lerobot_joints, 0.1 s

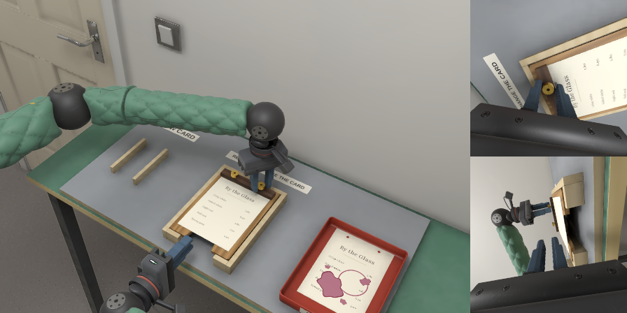R joints 90 48 -112 141 -19 -75 13, 657 -70 93, 94 34 -4, -4 -1 -100, 13. L joints 88 18 -81 75 85 -98 132, 913 -17 78, 0 0 -100, -97 24 0, 26. Torso joints 575. Base. Camera 331 -679 1026, 43 57 -69, 80 -60 0
{"right_j1.pos": 90.3, "right_j2.pos": 48.3, "right_j3.pos": -111.8, "right_j4.pos": 141.0, "right_j5.pos": -19.0, "right_j6.pos": -74.6, "right_j7.pos": 13.4, "right_grip.pos": 12, "left_j1.pos": 87.7, "left_j2.pos": 18.0, "left_j3.pos": -80.6, "left_j4.pos": 74.7, "left_j5.pos": 85.2, "left_j6.pos": -97.7, "left_j7.pos": 132.1, "left_grip.pos": 24, "t1.pos": 575.1, "forward.pos": 0.0, "left.pos": 0.0, "turn_left.pos": 0.0}

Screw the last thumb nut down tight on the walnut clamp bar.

{"right_j1.pos": 90.4, "right_j2.pos": 48.3, "right_j3.pos": -111.8, "right_j4.pos": 141.1, "right_j5.pos": -18.9, "right_j6.pos": -74.6, "right_j7.pos": 13.3, "right_grip.pos": 12, "left_j1.pos": 87.2, "left_j2.pos": 18.1, "left_j3.pos": -79.5, "left_j4.pos": 74.9, "left_j5.pos": 84.3, "left_j6.pos": -98.0, "left_j7.pos": 154.9, "left_grip.pos": 24, "t1.pos": 575.0, "forward.pos": 0.0, "left.pos": 0.0, "turn_left.pos": 0.0}
